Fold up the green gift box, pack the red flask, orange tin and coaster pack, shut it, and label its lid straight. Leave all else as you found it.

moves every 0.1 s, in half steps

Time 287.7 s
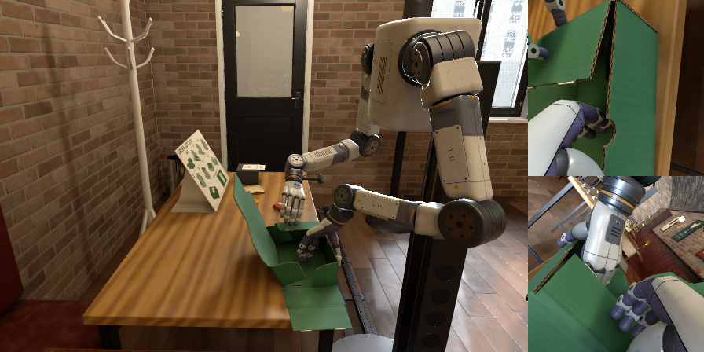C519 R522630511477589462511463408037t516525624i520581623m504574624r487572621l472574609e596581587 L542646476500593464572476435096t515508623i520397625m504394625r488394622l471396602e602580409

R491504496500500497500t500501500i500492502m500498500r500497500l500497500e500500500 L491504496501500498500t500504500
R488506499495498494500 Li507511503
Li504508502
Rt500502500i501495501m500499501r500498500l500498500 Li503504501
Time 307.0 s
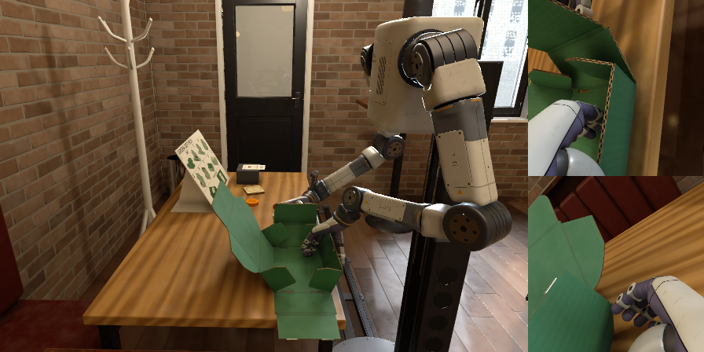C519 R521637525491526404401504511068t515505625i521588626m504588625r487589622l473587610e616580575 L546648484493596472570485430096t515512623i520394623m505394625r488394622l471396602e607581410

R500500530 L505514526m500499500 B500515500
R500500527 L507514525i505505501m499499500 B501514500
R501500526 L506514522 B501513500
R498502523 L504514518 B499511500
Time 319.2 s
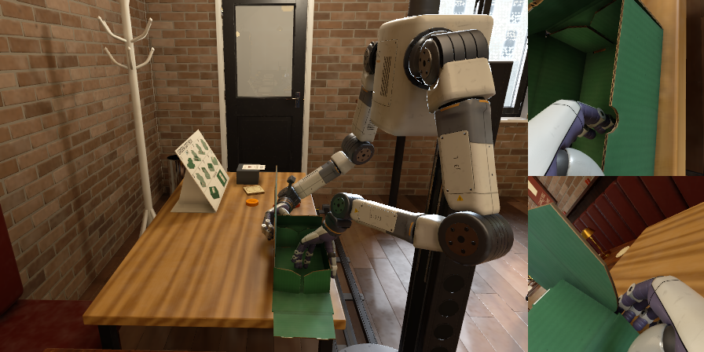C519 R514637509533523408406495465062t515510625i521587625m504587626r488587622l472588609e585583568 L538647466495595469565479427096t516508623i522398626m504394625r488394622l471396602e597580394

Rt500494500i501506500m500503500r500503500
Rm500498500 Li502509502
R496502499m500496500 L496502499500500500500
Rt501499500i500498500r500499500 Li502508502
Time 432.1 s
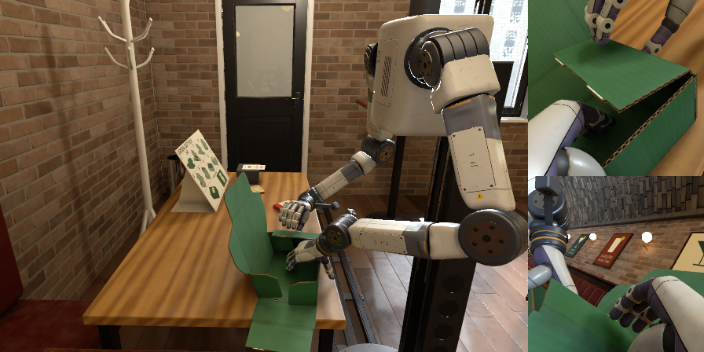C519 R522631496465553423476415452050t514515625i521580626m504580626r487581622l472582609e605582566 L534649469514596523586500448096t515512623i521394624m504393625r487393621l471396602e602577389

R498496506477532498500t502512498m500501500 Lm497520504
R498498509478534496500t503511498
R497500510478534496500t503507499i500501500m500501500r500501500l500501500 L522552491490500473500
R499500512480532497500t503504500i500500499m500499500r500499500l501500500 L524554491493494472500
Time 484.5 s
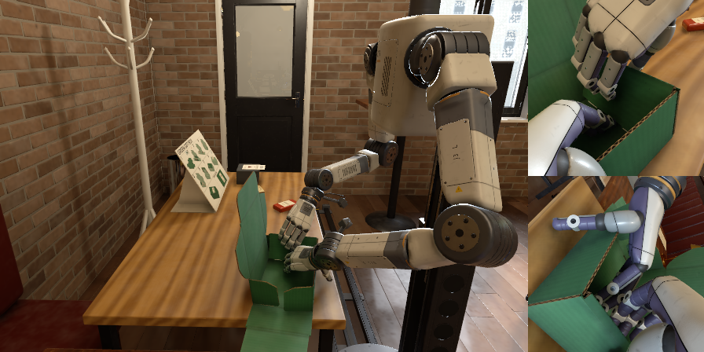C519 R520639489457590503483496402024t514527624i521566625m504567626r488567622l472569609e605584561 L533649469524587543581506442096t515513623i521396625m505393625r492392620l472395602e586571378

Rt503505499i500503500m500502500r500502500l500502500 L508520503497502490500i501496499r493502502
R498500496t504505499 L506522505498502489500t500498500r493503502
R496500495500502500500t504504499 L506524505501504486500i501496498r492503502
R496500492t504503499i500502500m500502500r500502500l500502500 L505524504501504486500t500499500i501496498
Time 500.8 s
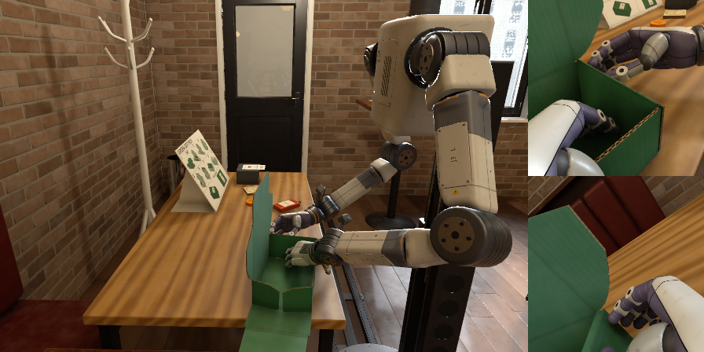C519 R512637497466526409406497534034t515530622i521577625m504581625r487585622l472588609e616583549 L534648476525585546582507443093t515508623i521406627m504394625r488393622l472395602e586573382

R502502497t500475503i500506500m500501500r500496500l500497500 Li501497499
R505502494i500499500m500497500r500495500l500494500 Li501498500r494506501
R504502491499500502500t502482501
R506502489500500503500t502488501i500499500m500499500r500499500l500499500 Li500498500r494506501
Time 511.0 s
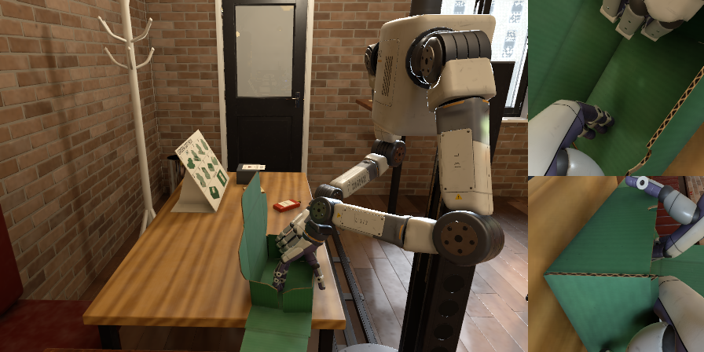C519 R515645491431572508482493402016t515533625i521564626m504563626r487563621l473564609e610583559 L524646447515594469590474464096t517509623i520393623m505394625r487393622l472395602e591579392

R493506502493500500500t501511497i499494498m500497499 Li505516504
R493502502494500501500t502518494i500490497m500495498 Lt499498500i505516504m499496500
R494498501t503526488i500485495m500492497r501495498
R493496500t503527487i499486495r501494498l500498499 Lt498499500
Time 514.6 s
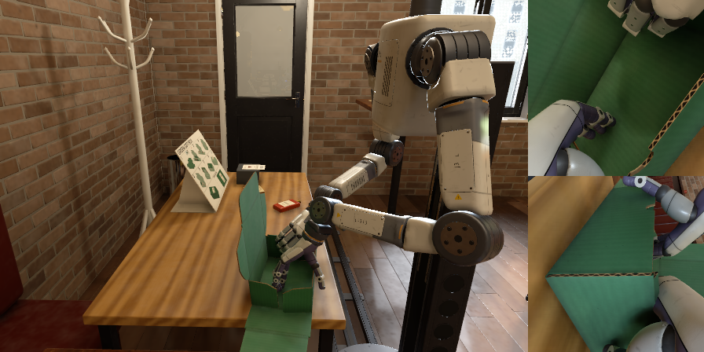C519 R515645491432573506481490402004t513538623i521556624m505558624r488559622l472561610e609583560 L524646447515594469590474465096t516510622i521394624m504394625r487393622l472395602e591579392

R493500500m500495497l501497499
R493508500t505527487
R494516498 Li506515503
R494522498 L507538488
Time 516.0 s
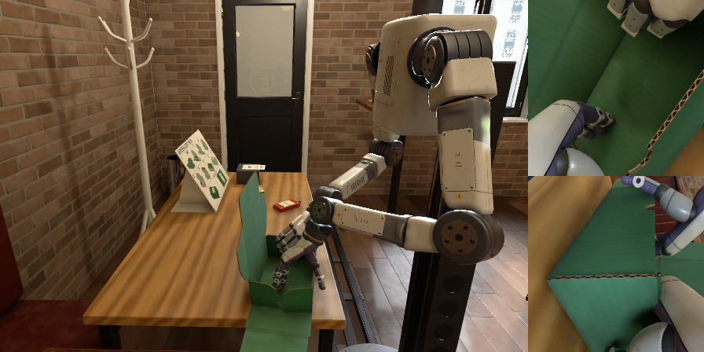C519 R515646490432573505481488403004t511537623i521555623m504557623r488559621l472560609e608583560 L524646447515594468590474465096t515510623i521394624m504394625r487393622l472395602e591579392

R493528502
R493518502
R493510502 Lt500498500
R494500501
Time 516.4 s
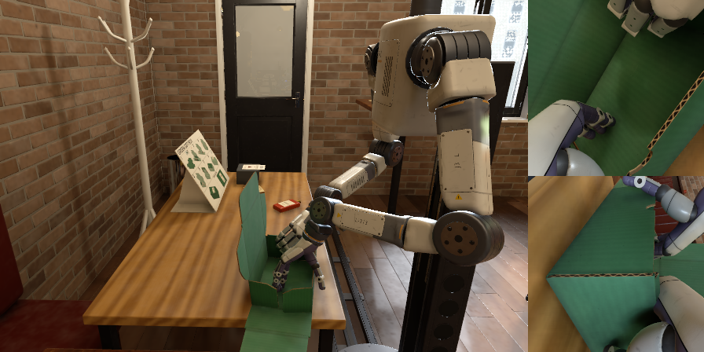C519 R515646491432573506481490402004t512538623i521556624m504558624r488559621l472561609e609583561 L524646447515594469590474465096t516509623i521394624m504394625r487393622l472395602e591579392

R494494501e510498497
R493500500
R494508498
R496516499
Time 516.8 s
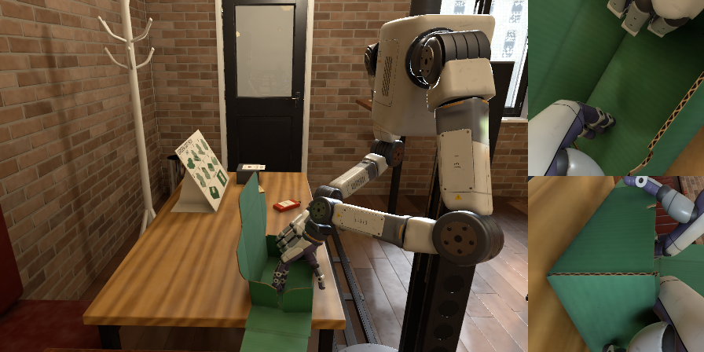C519 R515646491431572506481490402004t513538623i521556624m504558624r488559622l473561609e610583560 L524646447515594469590474465096t516509622i521394624m504394625r487393622l472395602e591579392

R496522499
R494530501 Lt498498500
R494536501
R494542501
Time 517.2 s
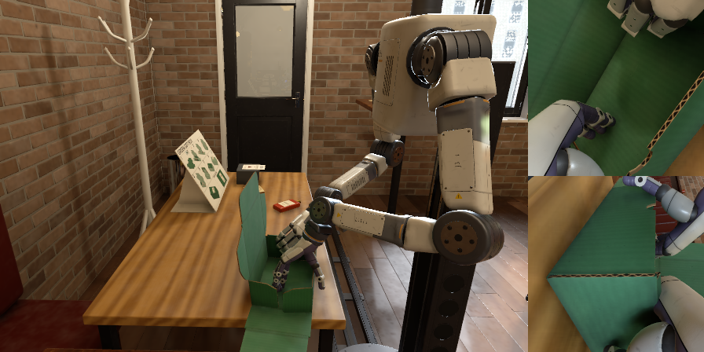C519 R515646491431572505481489403004t512538623i521555624m504557623r488559621l472561609e609583559 L524646447515594468590474465096t516508622i521394624m504394625r487393622l472395602e591579392

R494548501
Lt498499501
R495548504
hold
hold
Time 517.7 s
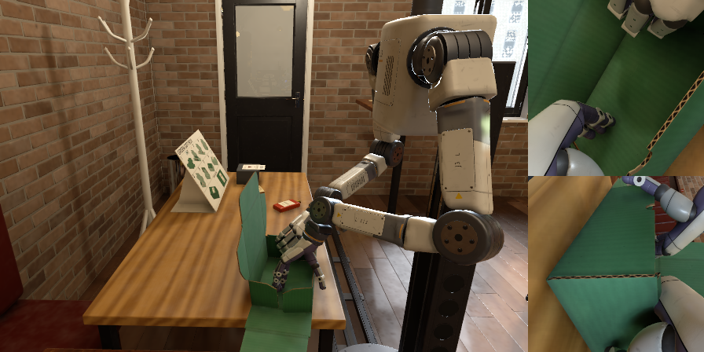C519 R515646490432573505480488403004t511537623i521555623m504557623r488559621l472560609e608583560 L524646447515594468590474465096t514511622i521394624m504394625r487393622l472395602e591579392

Lt500496501
R493546502
R493538502
R493530502
R493520502
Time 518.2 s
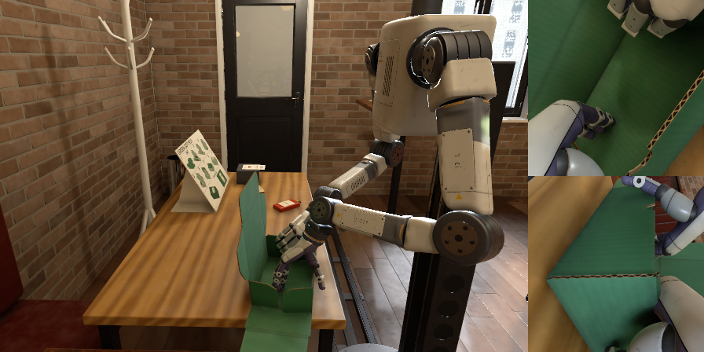C519 R515646491432573505481489402004t511537623i521555624m504557623r488559621l472560609e609583560 L524646447515594469590474465096t515509623i521394624m504394625r487393622l472395602e591579392

R493510502
R494502501
R494494501
R494500501
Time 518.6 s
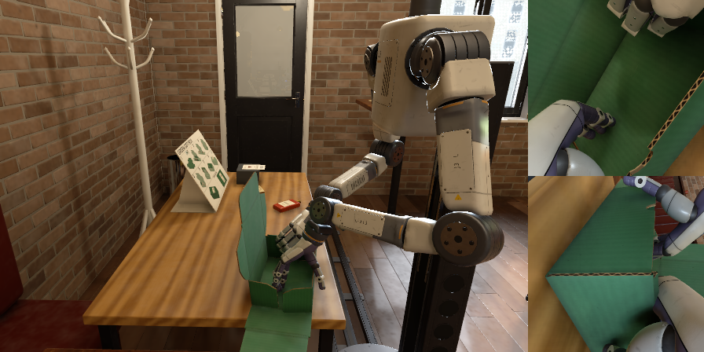C519 R515645491432573506481491402004t513538623i521556624m504558624r488559622l473561609e610583560 L524646447515594469590474465096t516510623i521394624m504394625r487393622l472395602e592579392

R494508498
R496516499
R496522499
R494530501
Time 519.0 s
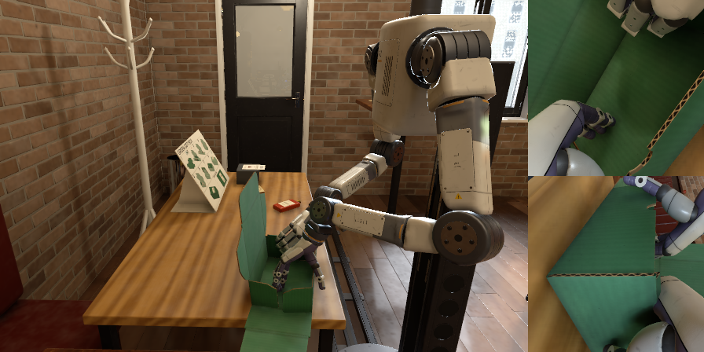C519 R515646491431572506481490402004t512538623i521556624m504558624r488559621l472561609e609583560 L524646447515594468590474465096t516510623i521394624m504394625r487393622l472395602e591579392

R494538501
R494544501
R494550501
R495552504
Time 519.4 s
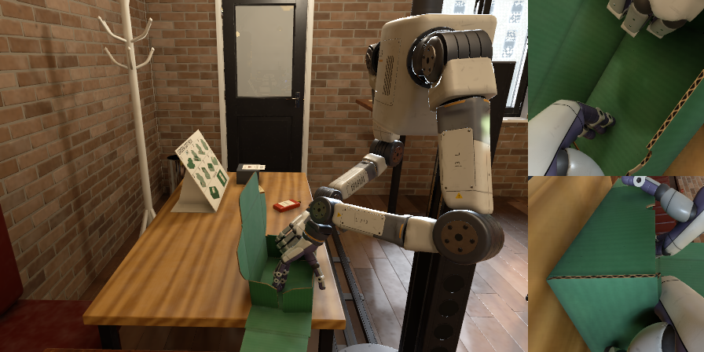C519 R515646490432573505481488403004t511537623i521554623m504557623r488559621l472560609e608583560 L524646447514594468590474465096t515510623i521394624m504394625r487393622l472395602e591579392

hold
R495550504
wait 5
Lt500498500
hold
R495548504 L507534488
R493542502 L515524484
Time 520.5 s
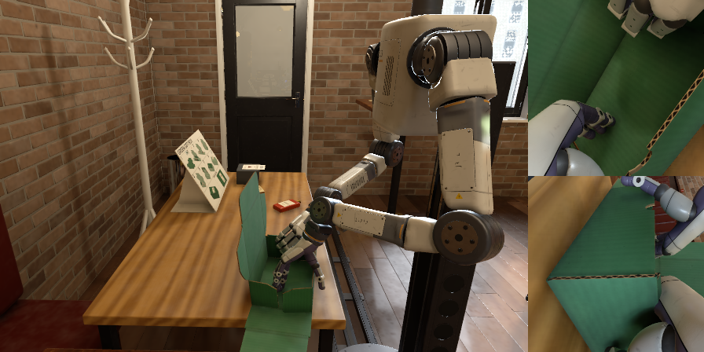C519 R515646490432573504481488403003t510537623i521554623m504557623r488559621l472560609e608583560 L524646447515594468590474465096t516509622i521393624m504394625r487393622l472395602e591579392

R493534502 L523514482
R493528502 L529502481
R493522502 L530482483t500503501
L526448482496506489500t500504500i502511502e500482470
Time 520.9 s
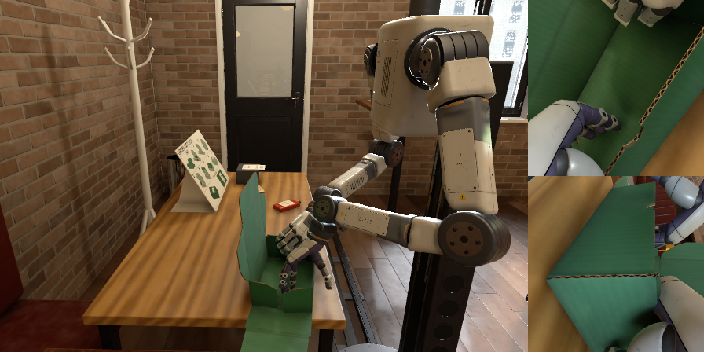C519 R515646490432573505481489402004t511537623i521555624m504557623r488559621l472560609e609583560 L529644444520592466589469466094t515509623i526406628m504394625r487393622l472395602e594578389

L513416480498510493500t500503500i497494499e492474457
L501404476498516496500i495487497e484468451
L490416473502522497500t500497501i495490497m500503500r500503500l500502501
L482452474508526496500
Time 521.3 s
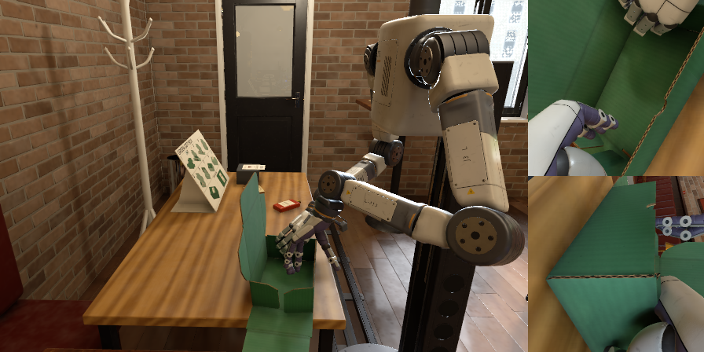C519 R515646490432573505482489402004t511537623i521555624m504557623r488559621l472560609e609583560 L531626439517592464584467456096t515512623i522398625m504394625r487394622l472396602e591571379

L479488477514526495500t500496501i499500500m500501500r500505500l500503502
L475502479515526496500t500491502i499503501m500502500
L477504481518526496500t500495500i500505500m500506500r500504500
L477504481518526496500t500492502i500506501m500503500r500503500l500503502
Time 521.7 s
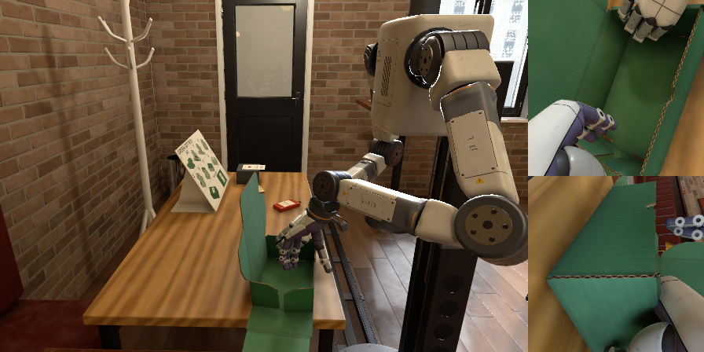C519 R515646490432573505482489402004t511537623i521555624m504557623r488559621l472560609e609583560 L527624435513595471572471438090t515504625i521401626m504398625r487399622l472399604e588563369

L477502481516524495500t500503499i500499499m500502500r500501500l500502501
L475502479515524496500t500500499i500502500m500504500r500504500l500503502
L477502481517526497500t500501499i500503499m500505500r500504500
L478504479518526496500i500505500m500506500r500504500l500503501
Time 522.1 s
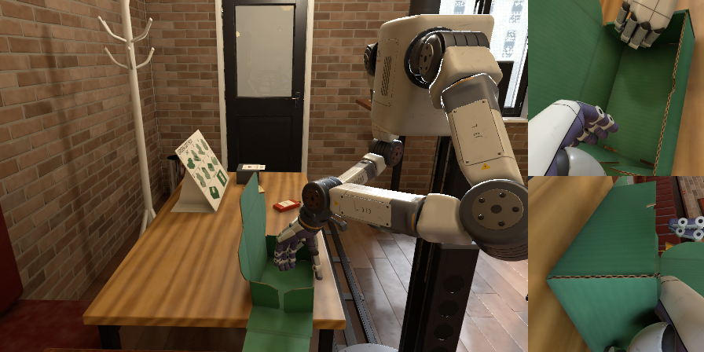C519 R515646490432573505482489402004t511537623i521555624m504557623r488559621l472560609e609583560 L523623432511597480559477422084t515503625i521404626m504403625r487404622l472403606e584555362

L477504481517526497500t500498499i500504500m500505500r500504500l500505502
L477504488512528504500t500496500i500505500m500505500r500505500
L481506496508530509500t500495500i500505500m500505500l500504501
L483508500506534512500t500495500i500505500m500505500r500505500
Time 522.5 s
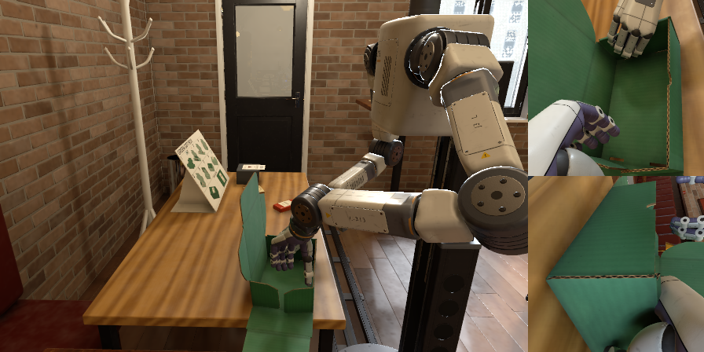C519 R515646490432573505482489402004t511537623i521555624m504557623r488559621l472560609e609583560 L519624429505599487542486410075t515499624i521410625m504410625r487409622l473411609e581551359

L484508501506534515500t500495500i500505500m500505500r500505500l500503500
L483508503506534515500t500495500i500504500m500505500r500505500l499500499
L483508503505534516500t500495500i500505500m500505500r500505500l499499499
L482508501505536516500t500495500i500504500m500504500r500505500l499498499
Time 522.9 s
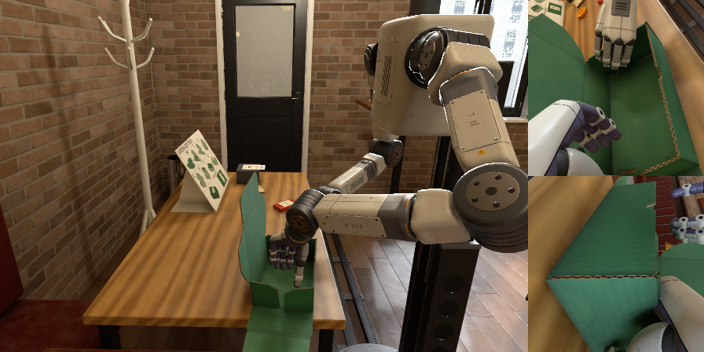C519 R515646490432573505482489402004t511537623i521555624m504557623r488559621l472560609e609583560 L515625430491599492519494402063t515493624i521416625m504416625r487415622l473417611e579549359

L483508500505536516500t500495500i500505500m500505500r500505500l499497498
L480508500506534515500t500495500i500504500m500504500r500504500
L482508501506534515500t500495500i500505500m500505500r500505500l499492498
L482512501505532516500t500495500i500504500m500504500r500504500
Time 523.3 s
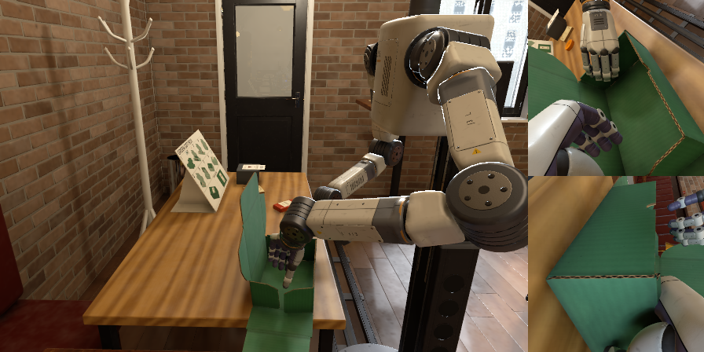C519 R515646490432573505482489402004t511537623i521555624m504557623r488559621l472560609e609583560 L512626430479598500494499400051t515488624i521421625m504421625r488421622l473416611e576549359

L482524501506526522500t500496500i500505500m500505500r500505500
L479546502506516529500t500496500i500504500m500504500r500504500
L478564503505506534500t500496500i500505500m500505500r500505500
L479564505506500532500t500496500
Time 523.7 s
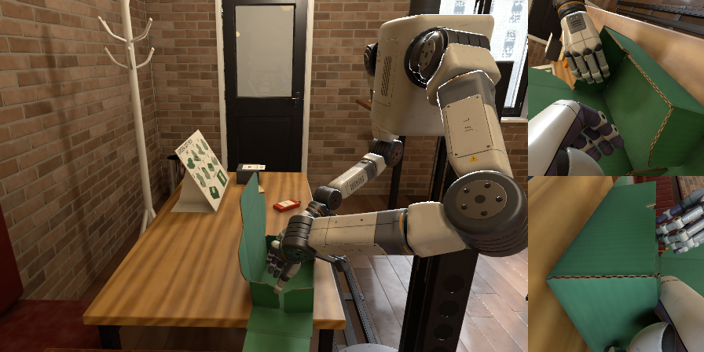C519 R515646490432573505482489402004t511537623i521555624m504557623r488559621l472560609e609583560 L508634431460591507482500402041t515483624i521427625m504427625r488426622l472410609e578554362

L480556503505500526500t500496500i500504500m500504500r500504500
L482550501503500522500t500496500
L483544503503500520500t500496500
L490526500502500511500i500502500
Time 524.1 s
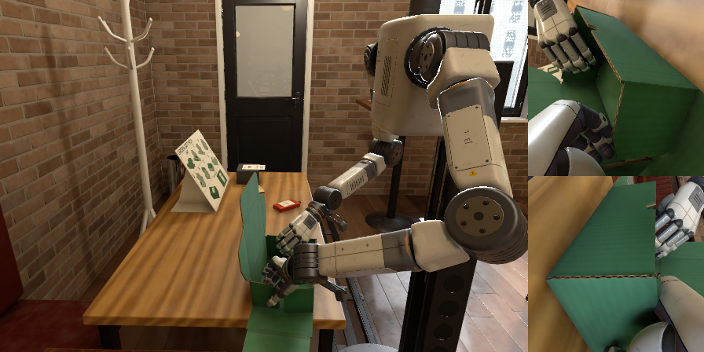C519 R515646490432573505482489402004t511537623i521555624m504557623r488559621l472560609e609583560 L504644432445583510482500402032t515478624i521431625m504431625r488430622l472410609e583561368

L494510501t500492498i500504499m500502499
Lt499500500i501500500m500500501l500506500
Lt499500500i500498500m500499500l500518500
Lt500502501
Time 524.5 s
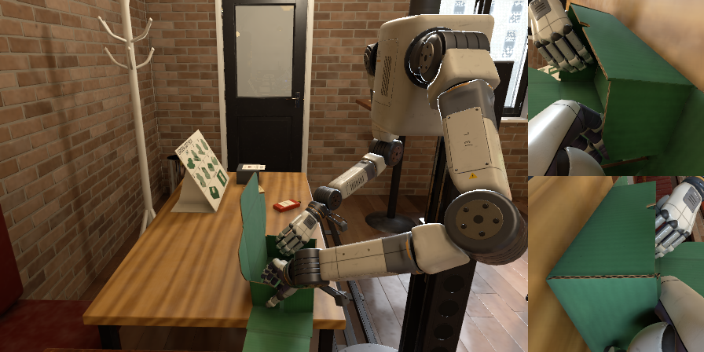C519 R515646490432573505482489402004t511537623i521555624m504557623r488559621l472560609e609583560 L504645432443582510482500402029t515475624i521432625m504431625r488430622l472418610e583562369

hold
L494504498
hold
hold
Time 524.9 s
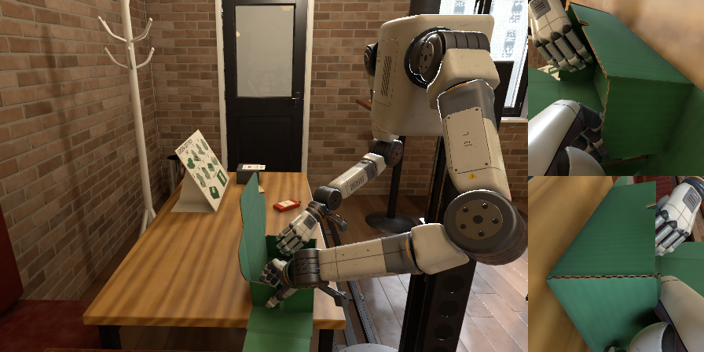C519 R515646490432573505482489402004t511537623i521555624m504557623r488559621l472560609e609583560 L503645432443582510482500402030t515475624i521431625m504430625r488430622l472428609e583562369

hold
L497498500500498497500t500499500r500502500l500503500
L497492500499498494500t500493499i500503500m500501500r500505500l500505500
L496490499499498492500t500496500i500504500m500504500r500504500
R495522504 L496490499499498492500t500496500i500504500r500505500l500505500
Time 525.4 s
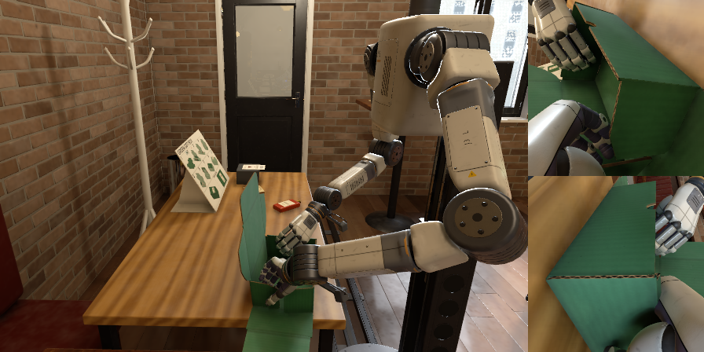C519 R515646490432573505482489402004t511537623i521555624m504557623r488559621l472560609e609583560 L504644432446584509483500401024t515471624i521433625m504431625r488434622l472432609e582561368

R495518504502498504500 L497490500499498492500t500498500i500504500m500504500
R492514504502496504500 L497490500499500492500t500497500i500504500m500504500r500504500l500504500
R490510503 L497490500499500492500t500497500i500504500m500504500
R492506501501496506500 L497490500498498493500i500503500m500504500
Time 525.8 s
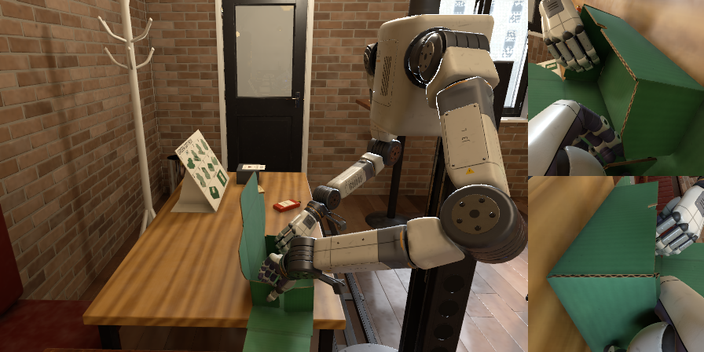C519 R514646490432573504483490402004t512538623i521556624m504558624r488559621l472560609e607583562 L504641432451587508484500401016t515468624i521438625m504437625r488438622l472436609e580559366

R494506501 Lt500493498i500504499m500501500
Lt500499500i500501500m500502500
Lt500494498i500503499
R499508502500500503500 Lt501489497i500505499m500503499r500502500l501502500
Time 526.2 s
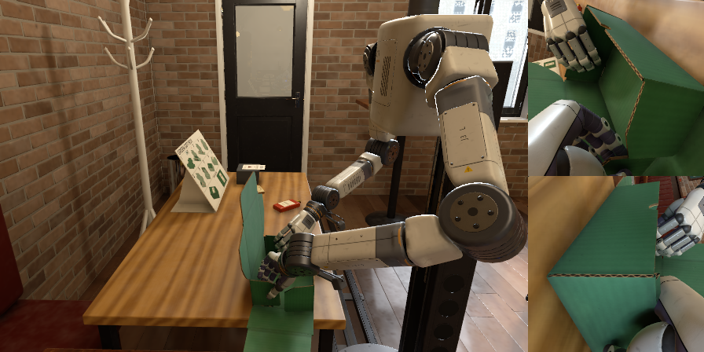C519 R514646490431573503484490402004t512538623i521556624m504558624r488559621l472560609e606583563 L504640432452587507485499401010t515465624i521441625m504439625r488439622l472437609e580559366

Lt502481493i500510497m500505498
Lt502482493i500510497m500505498
Lt501489496i499508497r500505500l500505500
Lt501488495i499511496m500503499
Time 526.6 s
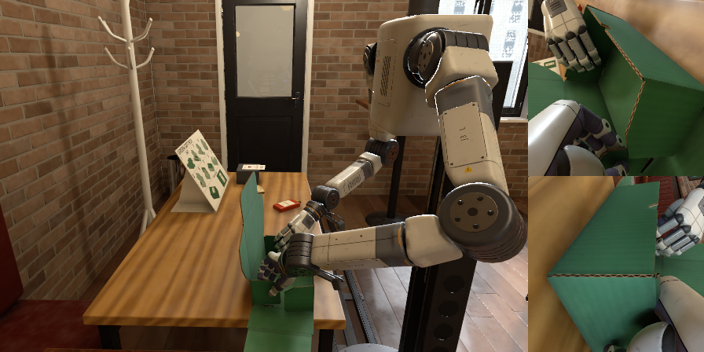C519 R514646490431573503484490402004t512538623i521556624m504558624r488559621l472560609e606583563 L504640432452587507485499401000t516457622i521443624m504443624r488442622l473440609e580559366

Lt502484493i499512495m500504499
Lt502482491i499513494m500504498
Lt502480490i499514494m500504498r501505498
Lt503478489i499516494m501506498l500502500
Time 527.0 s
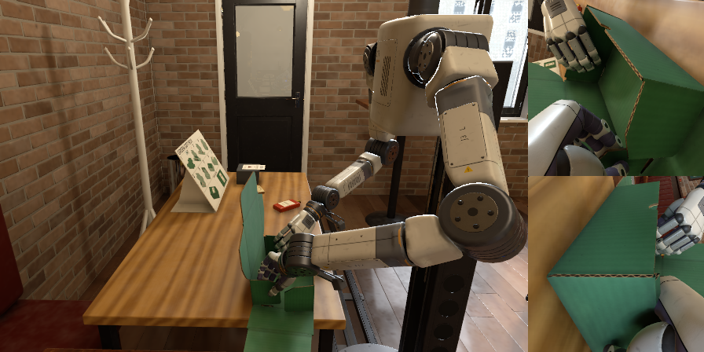C519 R514646490431573503484490402004t512538623i521556624m504558624r488559621l472560609e606583563 L504641432452587507485499401000t516456621i520444624m504444624r488445622l473443609e580559366

Li500516493
Li500517493r500504498
Lt503477489i500517493l500501500
hold
Rt505526488i499488495
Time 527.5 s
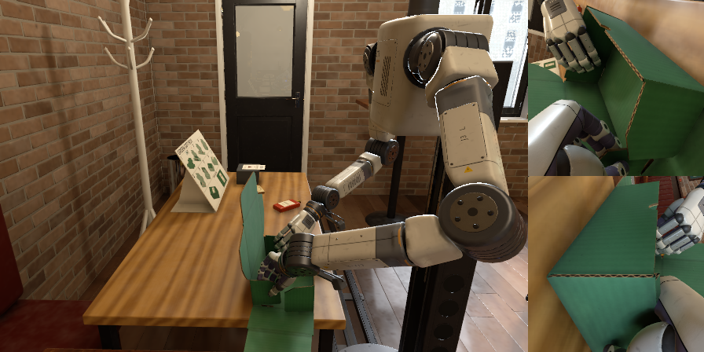C519 R514646490431573503485490402004t512538623i521556624m504558624r488559621l472560609e606583563 L504641432452588507484499401000t516456622i519444625m505444624r487445622l472445609e580559366

Li501518492m500507497
hold
L501504498501500506500
L504506498502500511500
L508508499505500514500
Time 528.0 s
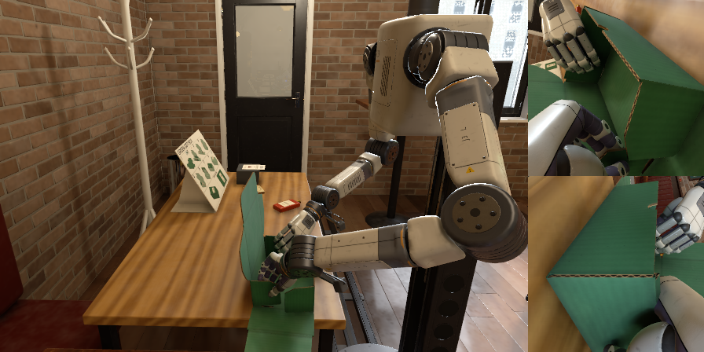C519 R514646490431573503484490402004t512538623i522556624m504558624r488559621l472561609e606583563 L504641432449586508484499401000t516456622i520444625m505444624r487445621l472445609e581559366

L507510500502500514500
L506510499500498510500
L503510500501500506500
L500510500
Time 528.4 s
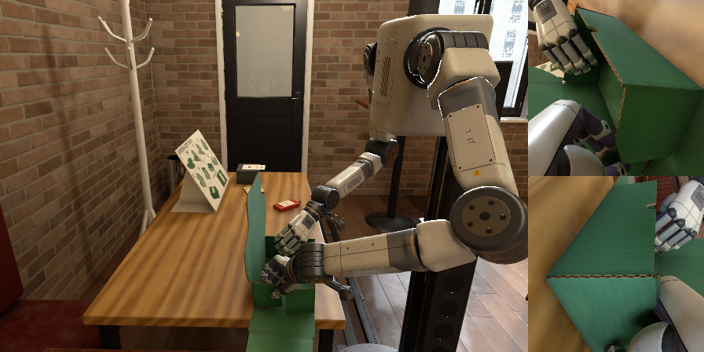C519 R514646490431573503484490402004t512538623i522556624m504558624r488560622l472561609e606583562 L505642432443582509484500401000t516456622i520444625m505445624r487446621l472445609e584560366

L500510500t502477488r500502499
hold
hold
L497506500
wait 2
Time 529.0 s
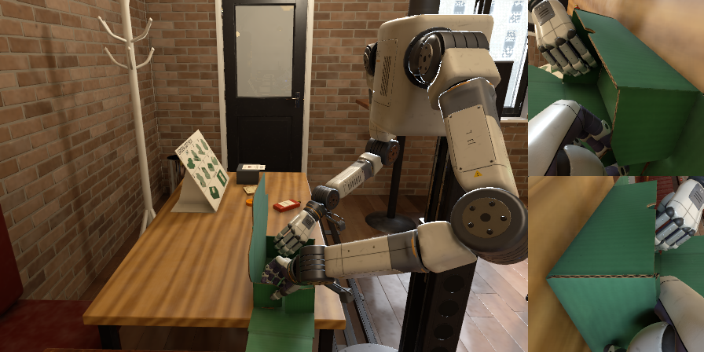C519 R514646490431573504484490402004t512538623i522556624m504558624r488560622l472561609e606583562 L505643432442581509484500401000t516456622i520444625m505445624r487446621l472445609e585560367

hold
R493508502499496504500 L498510499
R490510500499494504500 L498514499r501501500
R490516500
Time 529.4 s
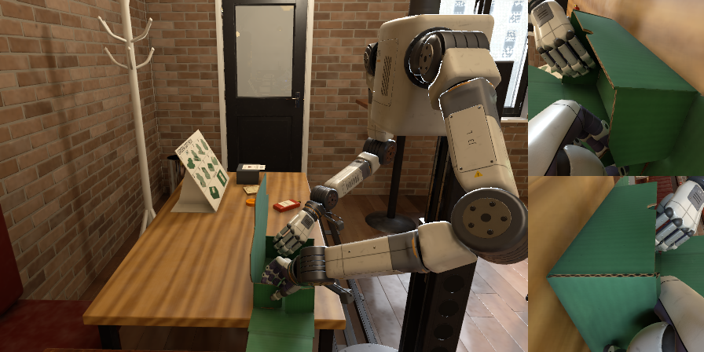C519 R513646490431573502486490401004t512538623i522555624m504558624r488559621l473561609e604583564 L505643432442581509484500401000t516456622i520444625m505445624r488446621l472445609e585561367

R494524501
R494530501500498503500t506528487i499489495
R494536501
hold
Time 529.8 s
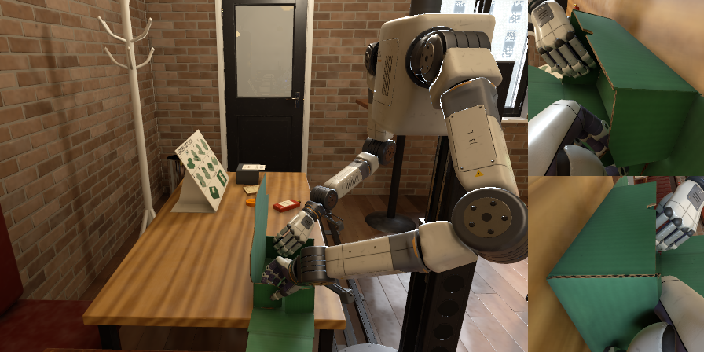C519 R513646489432573502486489402003t511537623i521555623m504557623r488559621l472560609e603583564 L505643432442581509484500401000t516456622i520444625m505445624r488446621l472445609e585561367

R495536504
hold
hold
R493540502
R493544502
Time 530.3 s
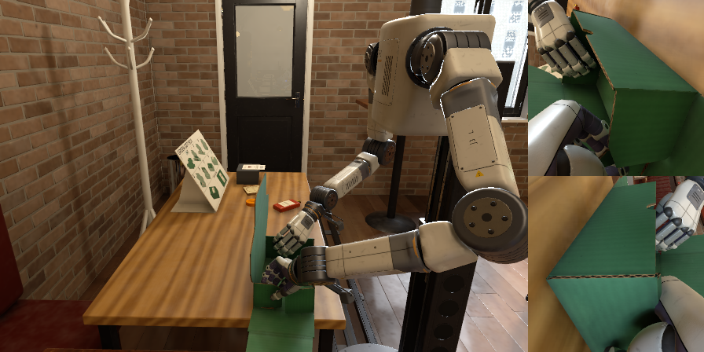C519 R513646489432573502486489402003t511537623i521554623m504557623r488558621l472560609e603583564 L505643432442581509484500401000t516456622i520444625m505445624r488446621l472445609e585561367

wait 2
L497512498500500497500
hold
Lt502478489i500519491r499500500
hold
R495544504t507526489i499492497m500497499l501498500
Rt507523491i499494497m500498499r500498499
R496546505t507520493i499495498m500499500 L496510499
R498548506t506518494i499496499r500499500
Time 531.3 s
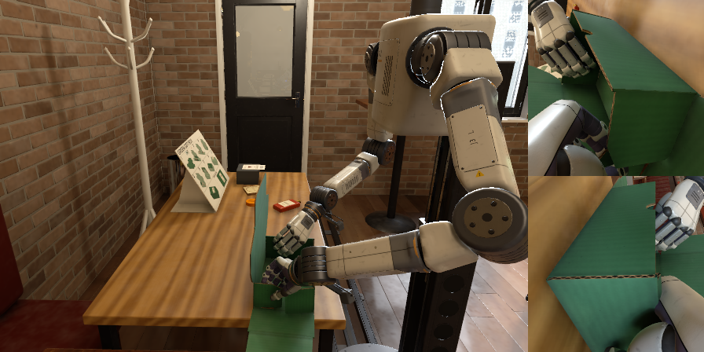C519 R513646489432573501486489402004t511537623i521555623m504557623r488559621l472560610e603583564 L506644432442581509485500401000t515456622i518444625m504445624r487446621l472445609e585561367

Rt506517494m500499500
R500548507t506516495i500497499
hold
Rt506515496m500499500
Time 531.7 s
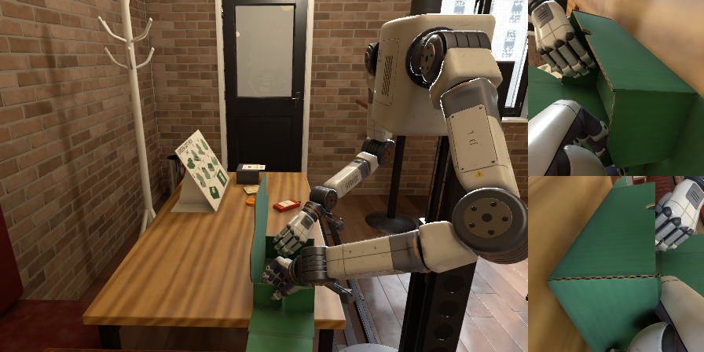C519 R513647489433574501486488402005t510536623i520555624m504557624r488559621l472560610e602583564 L506644432442581509485500401000t515456622i518444625m504445624r487446621l472445609e585561367

R500548507i500498499
Rm499500500
Rt507515495m500501500
Li501520491m500507496
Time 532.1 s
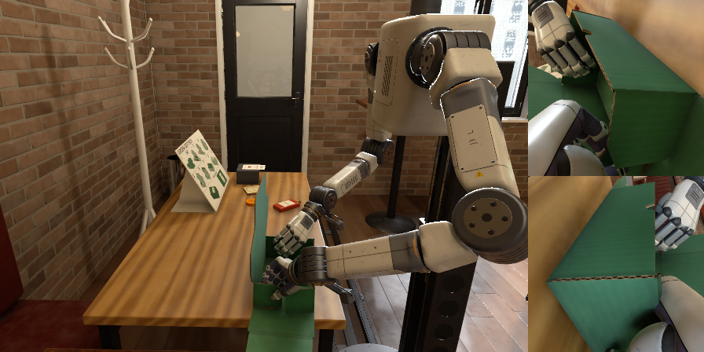C519 R513647489433574501486488402005t510536623i521555623m504558624r488558621l472560610e602583564 L506644432442581509485500401000t515456622i519444625m504445624r487446621l472445609e585561367

R498548509
R500550510 Lt503478489i500519491r501504499
Rm500499500 Li496516492m500506497
R502552511
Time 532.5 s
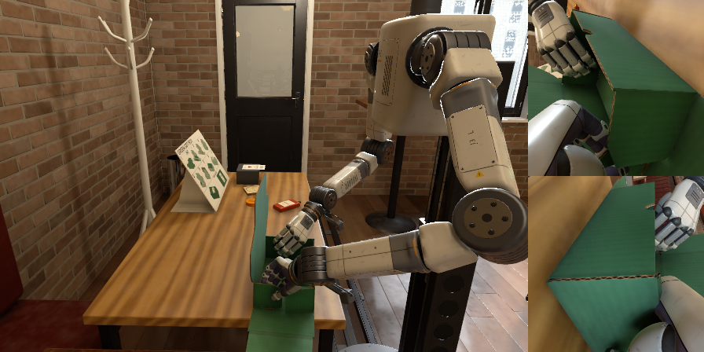C519 R513647489433575501486488402005t510536623i521555623m504558624r488558621l472560610e602583565 L506644432442581509485500401000t515457622i518444624m504445624r487447621l472445609e585561367

Rt507514496 Li500519491
hold
hold
Lt502476488i494514494m501504498
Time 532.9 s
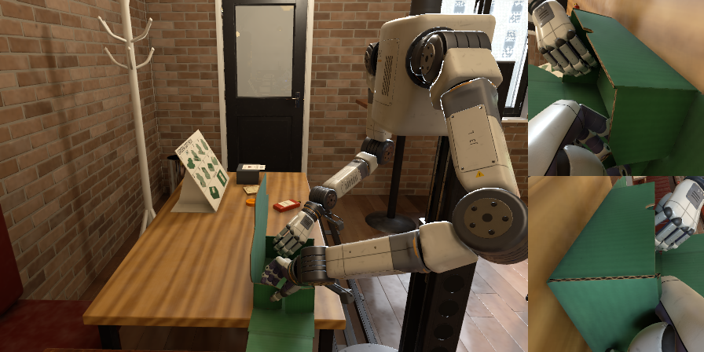C519 R513647489433575501486488402005t510535623i521555623m504557624r488558621l472560610e602583565 L505643432442581509485500401000t517459623i528447624m504447623r488447621l472445609e585561367

Li493511495
Lt502474487i493513494
Lt503476488i496517492m500505498
hold
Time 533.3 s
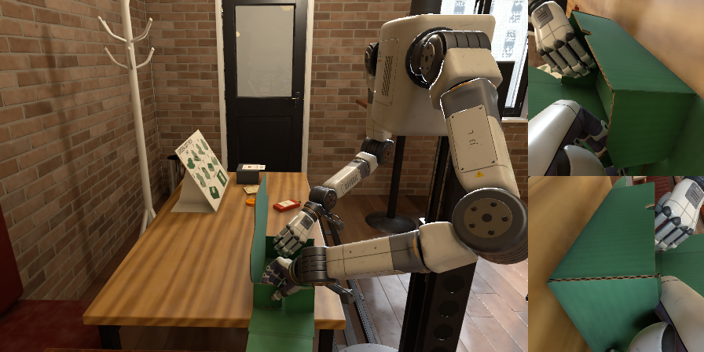C519 R513647489434575501486488402005t510535623i521555623m504557624r488558621l472560610e602583565 L506644432442581509484500401000t514457622i518444625m504445624r488447622l472445609e585561367

Lt505477489i500519491
Ri500499500
R502554511t506512497m500501500
R502556511t506511497i500499500 Lt504476488i496516492
